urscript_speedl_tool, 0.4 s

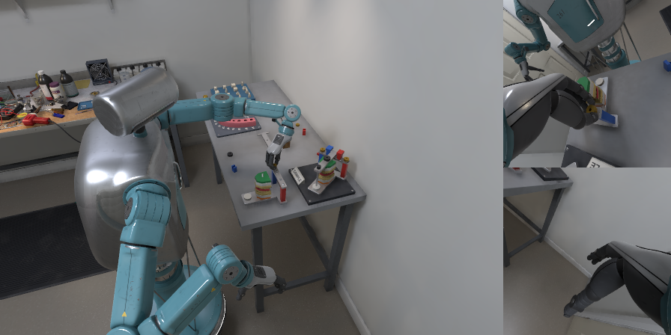R -10 851 457, -9 100 -2, 96 9 28, 96, tips 15 -12 123, 21 106 124, 4 106 125. L 63 845 1011, 0 100 -2, 59 2 81, 13, tips 16 -32 124, 24 -61 125, 6 -60 125. Base. Camera 963, -2 65 76, 100 4 0

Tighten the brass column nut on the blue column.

speedl(in_tool([0.000, 0.000, 0.000, 0.00, 0.00, 0.00]), a=5) # right
rq_move(0) # right
set_thumb([0.000, 0.000, 0.000]) # right
set_index([0.000, 0.000, 0.000]) # right
set_middle([0.000, 0.000, 0.000]) # right
speedl(in_tool([0.000, -0.001, -0.001, 0.00, 0.00, 0.00]), a=5) # left
rq_move(216) # left
set_thumb([0.002, 0.035, 0.010]) # left
set_index([0.004, -0.018, 0.005]) # left
set_middle([0.000, -0.020, 0.008]) # left
set_base([0.000, 0.000, 0.000])
